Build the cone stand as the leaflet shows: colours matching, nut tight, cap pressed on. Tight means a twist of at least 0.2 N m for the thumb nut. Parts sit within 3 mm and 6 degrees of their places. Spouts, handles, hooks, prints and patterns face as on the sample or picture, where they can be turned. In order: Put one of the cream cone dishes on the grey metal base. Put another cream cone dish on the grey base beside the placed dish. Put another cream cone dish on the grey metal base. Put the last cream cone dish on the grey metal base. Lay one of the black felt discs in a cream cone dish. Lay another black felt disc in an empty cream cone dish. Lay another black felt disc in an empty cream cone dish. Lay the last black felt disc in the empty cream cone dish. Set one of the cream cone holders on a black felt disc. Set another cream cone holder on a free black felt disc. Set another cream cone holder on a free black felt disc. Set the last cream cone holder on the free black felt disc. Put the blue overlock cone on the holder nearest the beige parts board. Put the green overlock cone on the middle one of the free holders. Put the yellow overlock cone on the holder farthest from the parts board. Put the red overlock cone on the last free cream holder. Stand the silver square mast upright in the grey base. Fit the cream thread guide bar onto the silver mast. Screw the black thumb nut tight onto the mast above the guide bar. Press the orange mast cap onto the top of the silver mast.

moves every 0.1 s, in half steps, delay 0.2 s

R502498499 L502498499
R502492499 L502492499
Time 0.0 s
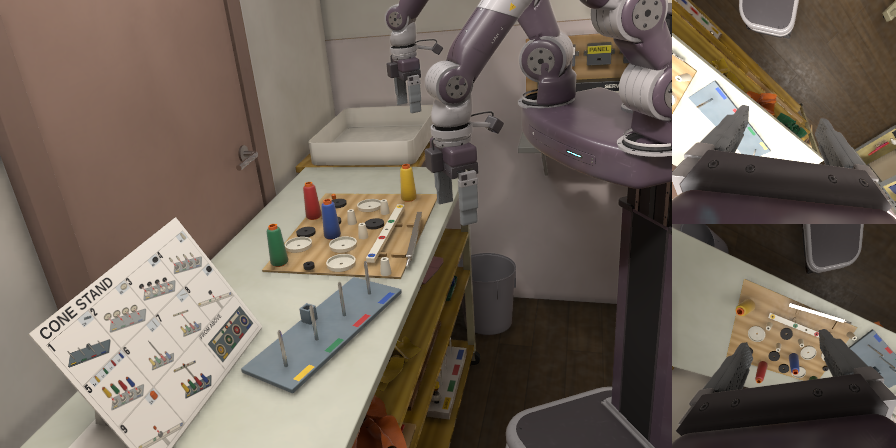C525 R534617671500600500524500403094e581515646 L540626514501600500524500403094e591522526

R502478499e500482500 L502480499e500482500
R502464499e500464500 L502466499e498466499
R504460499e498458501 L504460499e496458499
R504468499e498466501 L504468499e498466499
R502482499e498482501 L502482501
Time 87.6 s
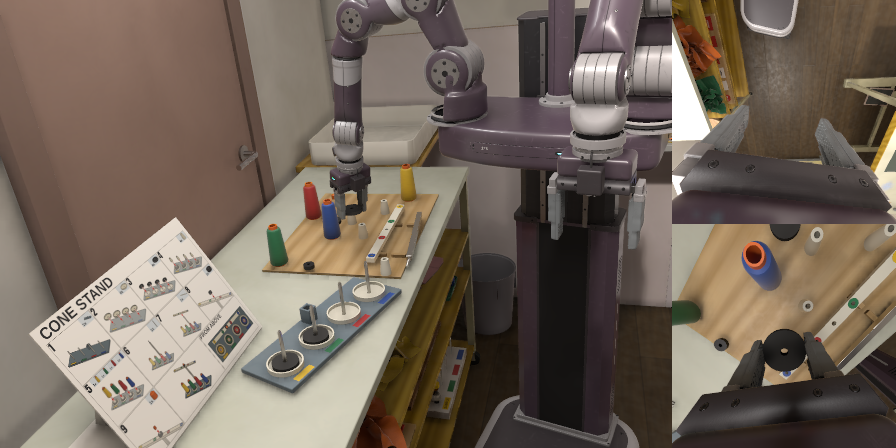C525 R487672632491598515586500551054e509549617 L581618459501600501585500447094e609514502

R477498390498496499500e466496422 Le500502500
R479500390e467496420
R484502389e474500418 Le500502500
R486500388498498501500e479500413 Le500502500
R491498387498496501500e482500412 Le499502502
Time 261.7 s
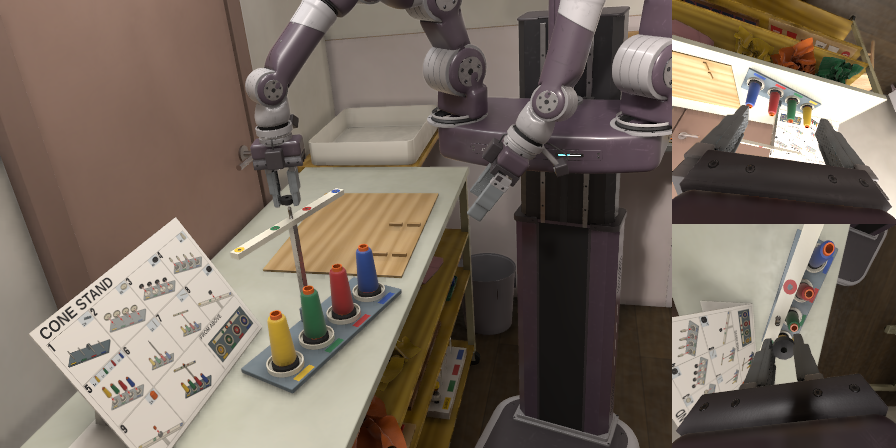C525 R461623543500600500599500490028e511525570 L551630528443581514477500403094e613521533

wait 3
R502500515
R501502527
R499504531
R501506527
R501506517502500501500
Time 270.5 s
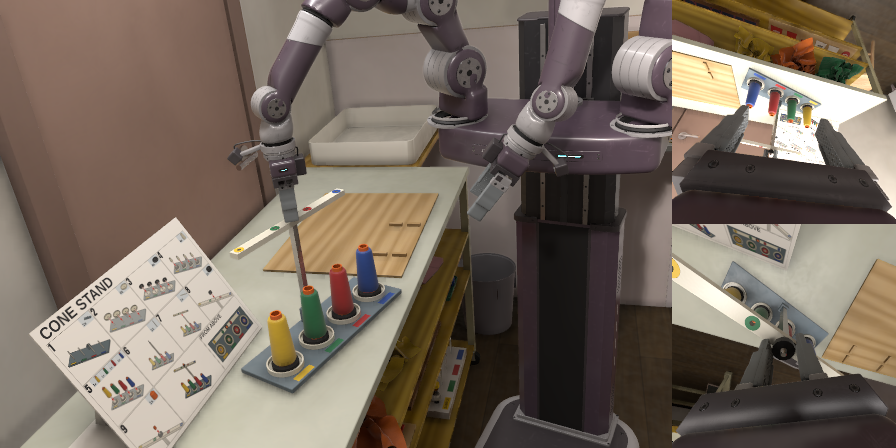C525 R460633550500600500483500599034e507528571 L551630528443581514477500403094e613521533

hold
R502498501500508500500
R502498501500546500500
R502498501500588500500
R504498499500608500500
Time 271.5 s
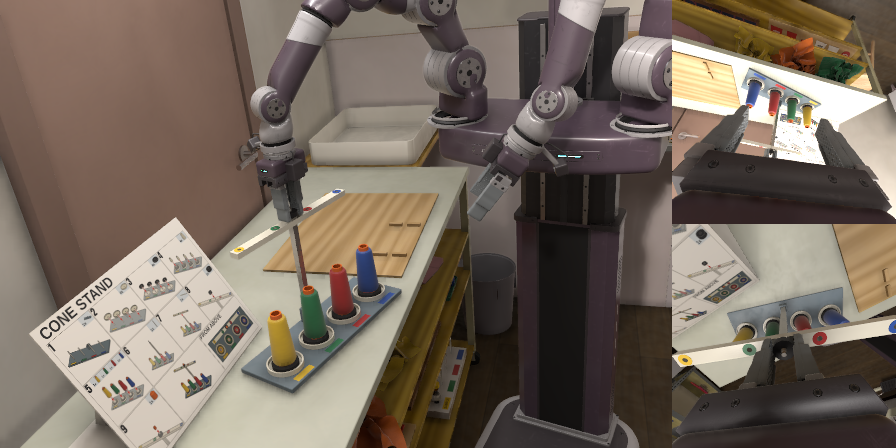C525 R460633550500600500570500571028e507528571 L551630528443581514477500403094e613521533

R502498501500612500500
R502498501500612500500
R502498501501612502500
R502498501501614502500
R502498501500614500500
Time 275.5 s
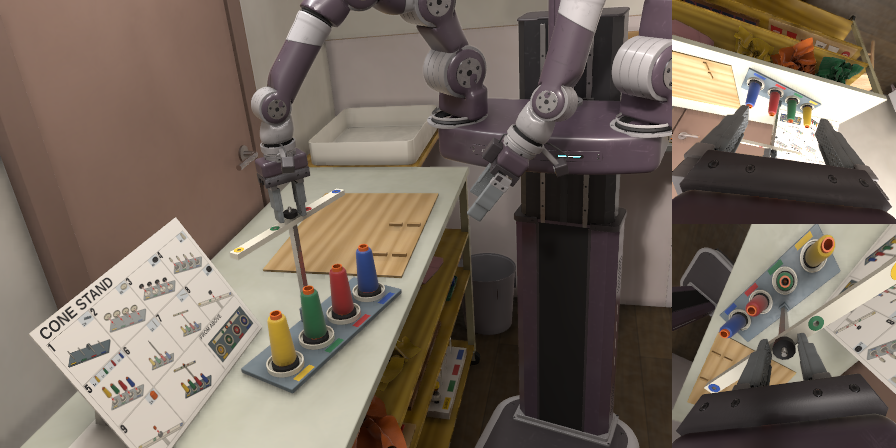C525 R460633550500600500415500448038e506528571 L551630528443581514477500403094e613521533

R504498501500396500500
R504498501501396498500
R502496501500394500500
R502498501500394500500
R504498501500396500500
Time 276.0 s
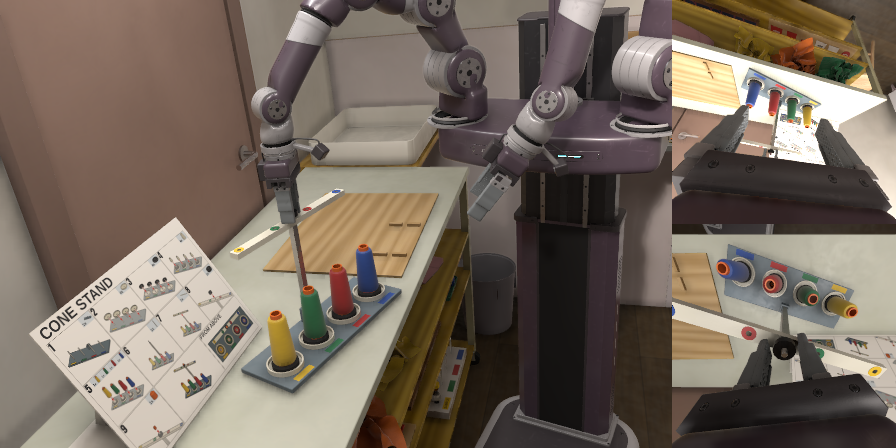C525 R460633550500600500494500400038e506528570 L551630528443581514477500403094e613521533

R504498501500396500500
R504498501500394500500
R504498501500394500500
R502498501500396500500
R502496501500396500500
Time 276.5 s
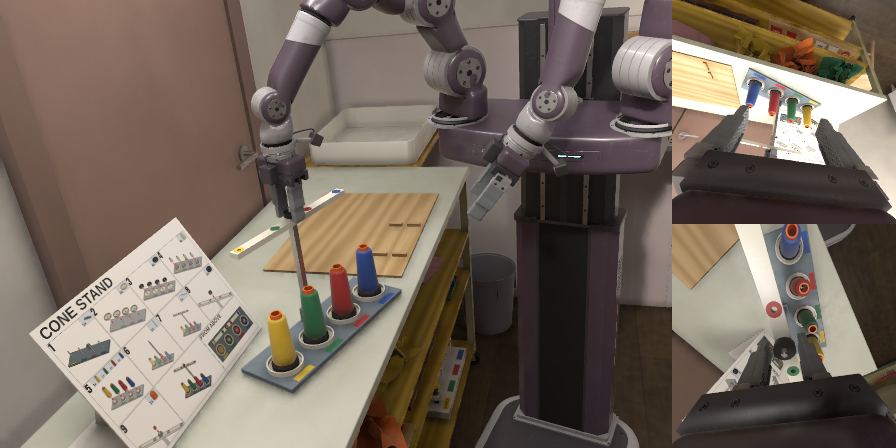C525 R460633550500600500579500439038e506528571 L551630528443581514477500403094e613521533

R502498501500394500500
R504498499500394500500
R504498499500396500500
R504496501500396500500
R502498501500394500500
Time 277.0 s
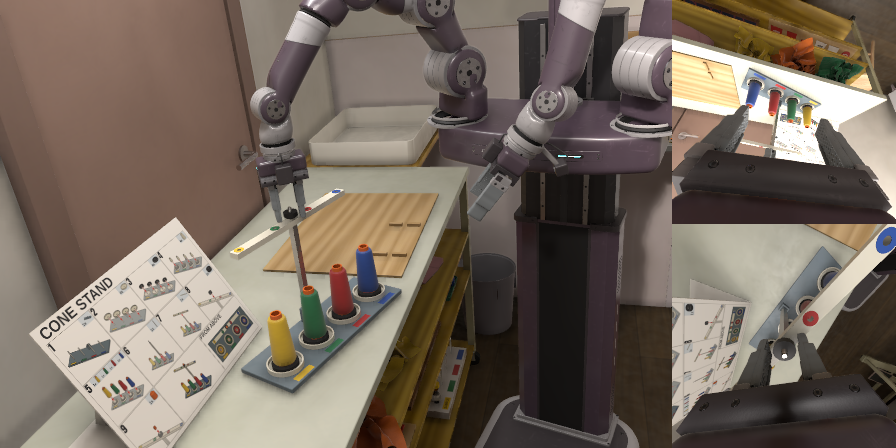C525 R460633550500600500595500531038e506528571 L551630528443581514477500403094e613521533

R502498501499394502500
R502498501499394502500
R504496501500396500500
R504498501500402500500
R502498501500438500500
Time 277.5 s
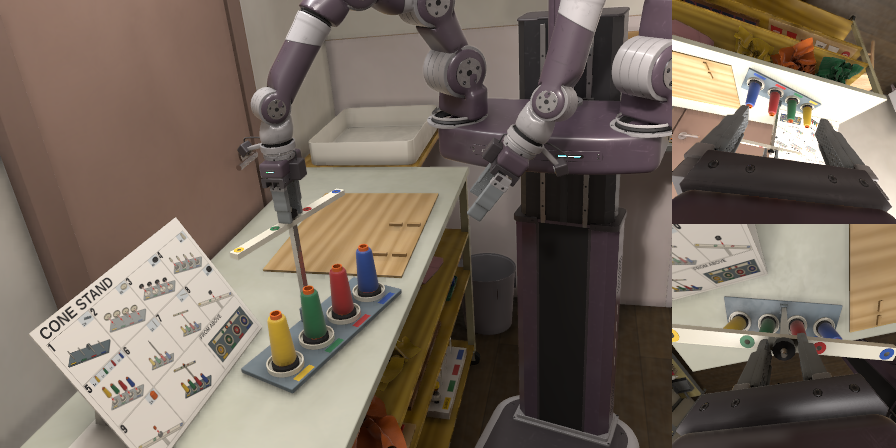C525 R460633550500600500528500596038e506528570 L551630528443581514477500403094e613521533

hold
R502498501500496500500
R504498501500500500497
hold
R504496501500500500497
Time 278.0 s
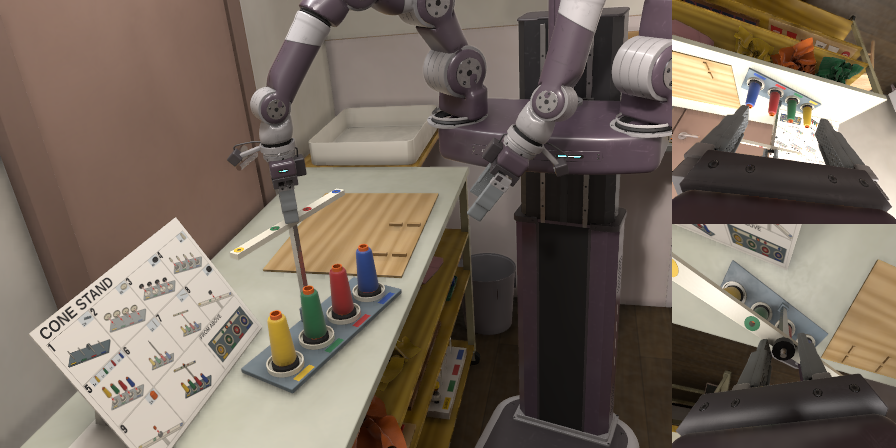C525 R460633550500600500482500598038e506528570 L551630528443581514477500403094e613521533

hold
R502498499500500500497
hold
R504498501499500502497
hold
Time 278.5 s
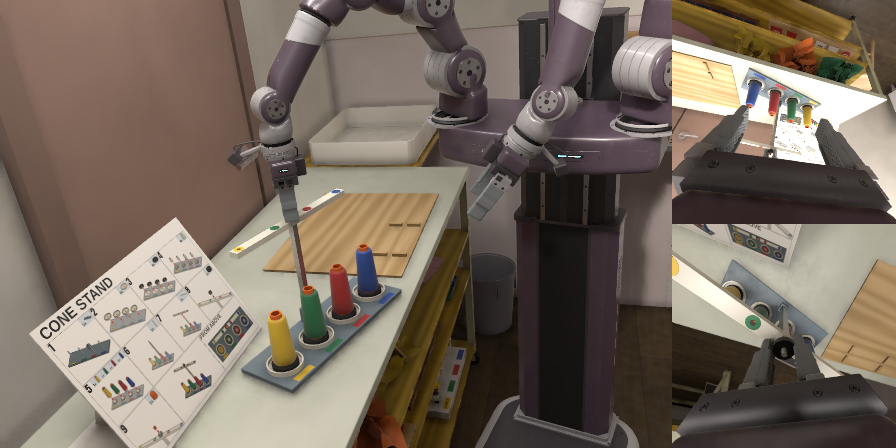C525 R460633550500600500482500598030e506528570 L551630528443581514477500403094e613521533

R502498501500508500500
R502498501500546500500
R502498501500588500500
R502498501500608500500
R502498501500612500500
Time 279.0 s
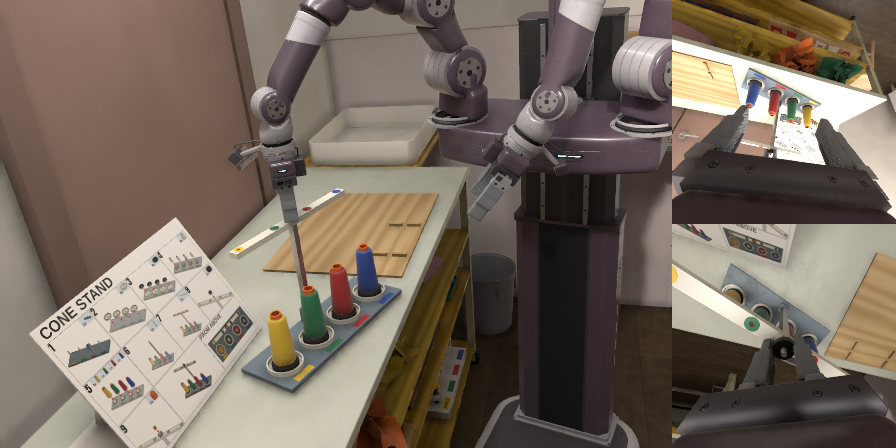C525 R460633550500600500495500600029e506528570 L551630528443581514477500403094e613521533

R504498501499614502500
R504498501499614502500
R502498501500612500500
R502498501500612500500
R502498501500612500500
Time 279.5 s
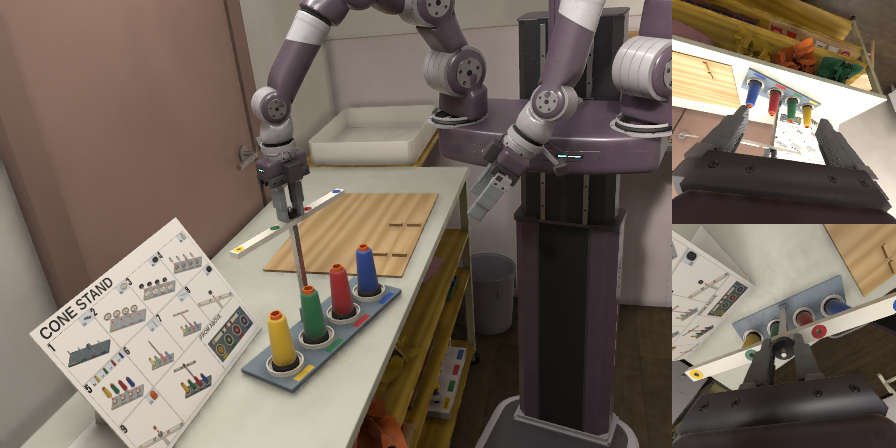C525 R461633550500600500583500556029e506527571 L551630528443581514477500403094e613521533

R502498501502612501500
R502498501502614501500
R504498501499614502500
R504498501499612502500
R502498501500612500500
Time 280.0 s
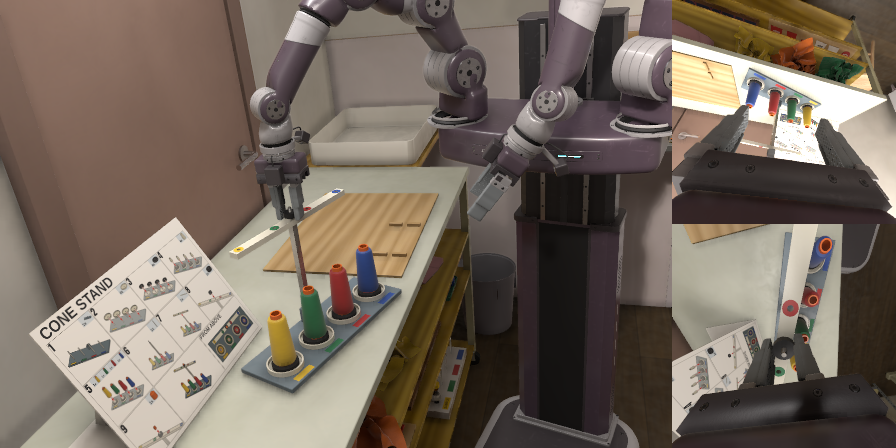C525 R460633550501600500591500458029e506528570 L551630528443581514477500403094e613521533

R502498501500612500500
R502498501502612501500
R504498501502614501500
R504500501499614502500
R504500501499612502500
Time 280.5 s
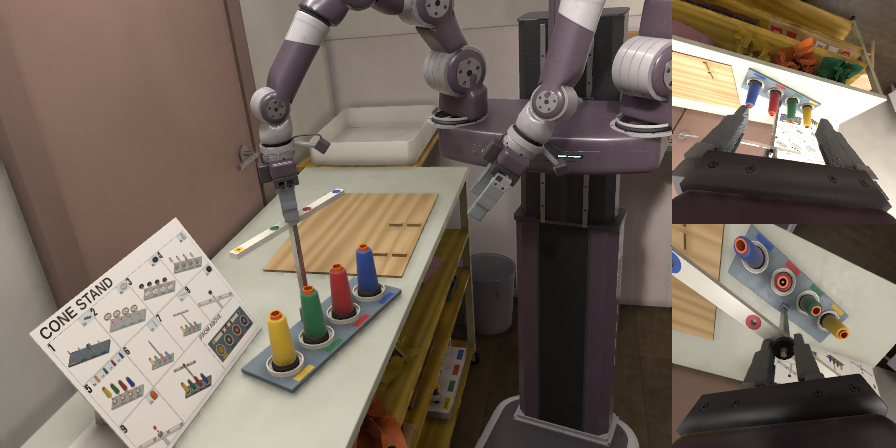C525 R460633550500600500510500401029e506528570 L551630528443581514477500403094e613521533

R502500501500612500500
R502500501500612500500
R502500501500612500500
R504500501500612500500
R504500501500614500500
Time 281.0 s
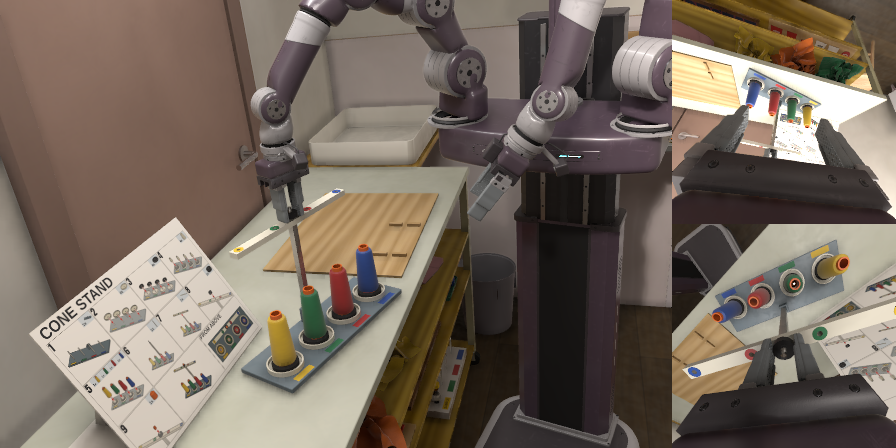C525 R460633550500600500419500441029e506527570 L551630528443581514477500403094e613521533

R504500501502614501500
R502500501502612501500
R502500501500612500500
R502500501500606500500e505506504 Le498500499
R502500501499568502500
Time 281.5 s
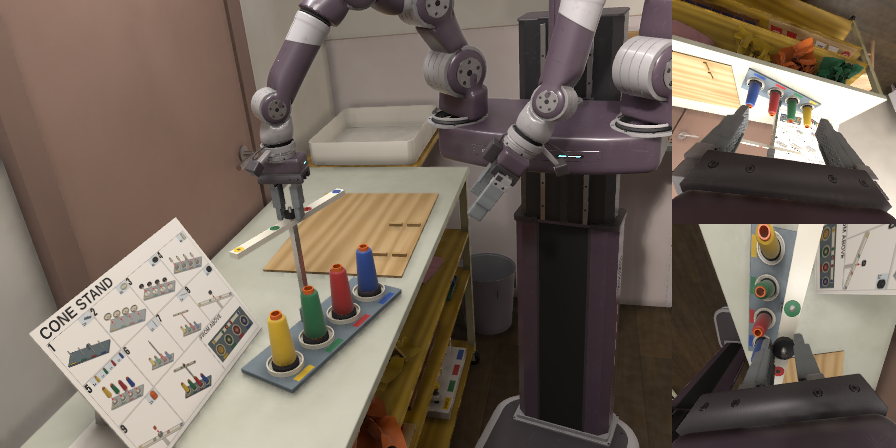C525 R460633550500600500408500539029e506527570 L551630528443581514477500403094e613521533

hold
hold
hold
R502498501500500500509
hold
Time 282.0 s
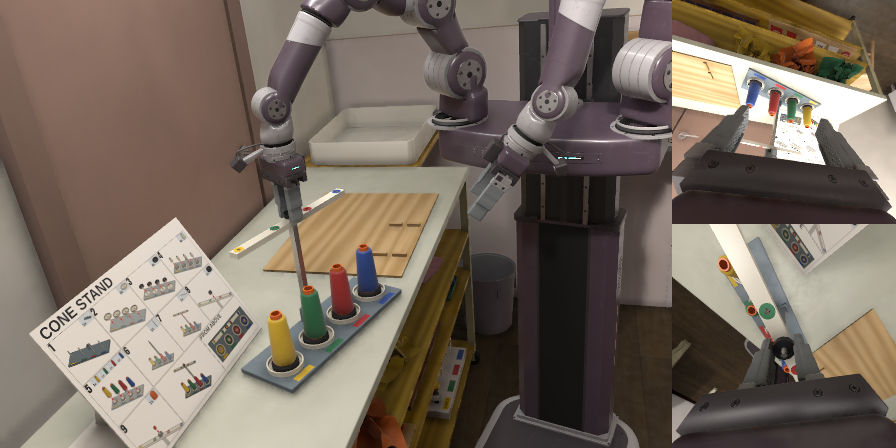C525 R460633550500600500439500579029e506528571 L551630528443581514477500403094e613521533

R502498501
hold
R504498501500474500500
R504498501500430500500
R502498501500400500500
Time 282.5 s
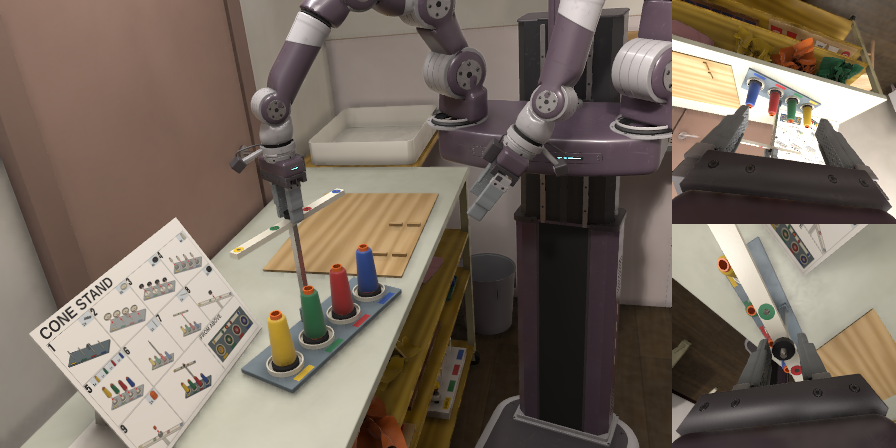C525 R460633550500600500439500579038e506528571 L551630528443581514477500403094e613521533

R502496501500388500500
R502496501500388500500
R504498501500388500500
R504498501500388500500
R502498499500388500500
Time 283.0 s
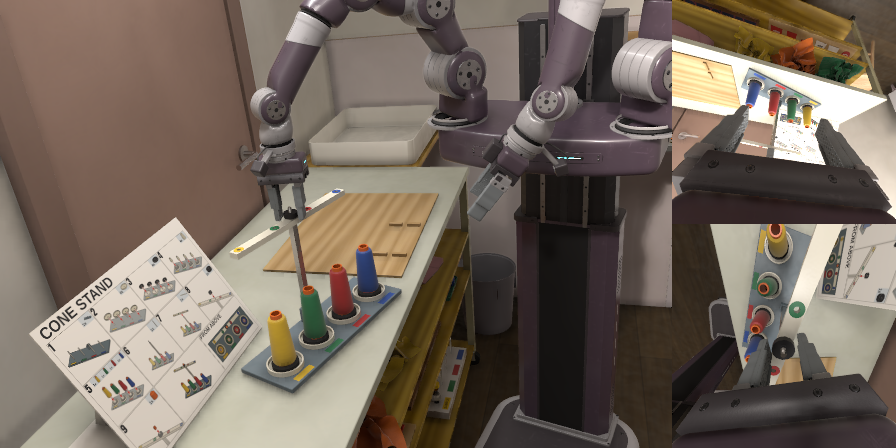C525 R460633550500600500400500507038e506528571 L551630528443581514477500403094e613521533

R502498499500388500500
R504498501500386500500
R504498501500386500500
R502498501500388500500
R502496501500388500500
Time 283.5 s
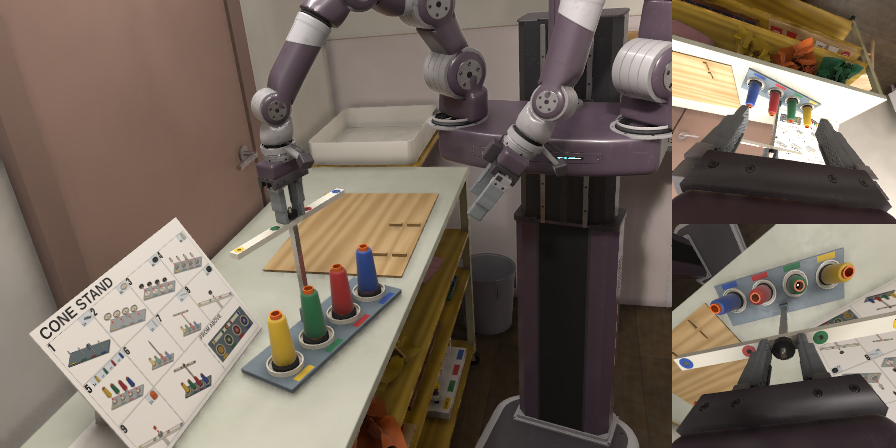C525 R460633550500600500443500418038e506528570 L551630528443581514477500403094e613521533

R504496501500388500500
R504498501500388500500
R502498501500388500500
R502498501500388500500
R502498501500388500500
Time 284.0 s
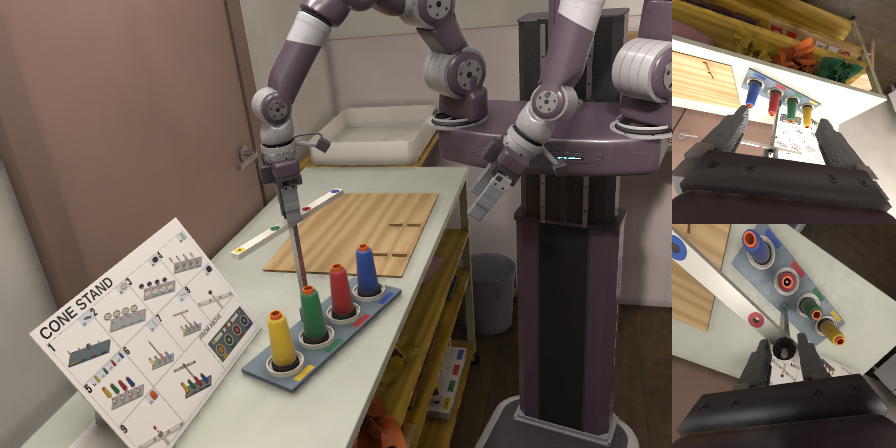C525 R460633550500600500542500409038e506528571 L551630528443581514477500403094e613521533

R504498501500388500500
R504498501500388500500
R504498501502388501500
R502498501502388501500
R502498499500388500500
